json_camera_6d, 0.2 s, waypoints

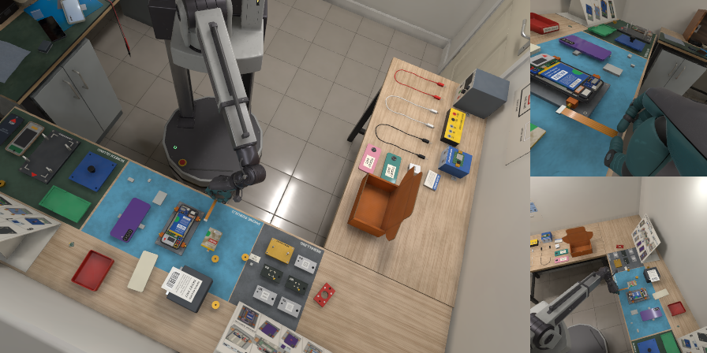R -189 92 1294, -21 66 72, -92 -39 9, 0, tips 18 36 105, 19 58 104, 7 33 75, -8 29 68, -17 31 60. Base. Camera 1272, 11 -40 -91
{"arm": {"position": [-0.189, 0.092, 1.294], "rotation": [-0.343, 0.638, -0.689, -0.915, -0.392, 0.093], "gripper": 0.000, "thumb": [0.018, 0.036, 0.105], "index": [0.019, 0.058, 0.104], "middle": [0.007, 0.033, 0.075], "ring": [-0.008, 0.029, 0.068], "little": [-0.017, 0.031, 0.060]}, "base": [0.000, 0.000, 0.000]}

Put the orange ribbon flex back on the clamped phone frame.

{"arm": {"position": [-0.188, 0.088, 1.285], "rotation": [-0.351, 0.636, -0.687, -0.911, -0.400, 0.095], "gripper": 0.000, "thumb": [0.018, 0.038, 0.103], "index": [0.020, 0.055, 0.102], "middle": [0.007, 0.032, 0.076], "ring": [-0.008, 0.029, 0.066], "little": [-0.017, 0.031, 0.061]}, "base": [0.000, 0.001, 0.000]}
